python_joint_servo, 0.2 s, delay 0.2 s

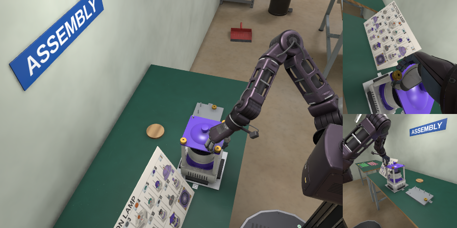R joints 135 30 -125 127 79 -42 69, 431 -8 255, 0 -1 -100, 84 55 0, 32, tips 12 17 104, 20 61 105, 6 61 105, -8 33 53, -18 32 48. Torso joints 646. Base. Camera 371 609 1124, 24 -62 -74, -95 -32 -3
arm.servo_j([2.349, 0.524, -2.182, 2.209, 1.374, -0.729, 1.207])
arm.gripper.move(0.032)
arm.move_thumb(0.012, 0.017, 0.104)
arm.move_index(0.020, 0.061, 0.105)
arm.move_middle(0.006, 0.061, 0.105)
arm.move_ring(-0.008, 0.033, 0.053)
arm.move_little(-0.018, 0.032, 0.048)
torso.move(0.646)
base.move(0.000, 0.000, 0.000)

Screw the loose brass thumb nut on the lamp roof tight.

arm.servo_j([1.997, 0.694, -1.842, 1.995, 1.916, -0.812, -0.078])
arm.move_thumb(0.012, 0.016, 0.104)
arm.move_middle(0.006, 0.062, 0.105)
arm.move_ring(-0.008, 0.033, 0.054)
arm.move_little(-0.018, 0.032, 0.049)
torso.move(0.647)
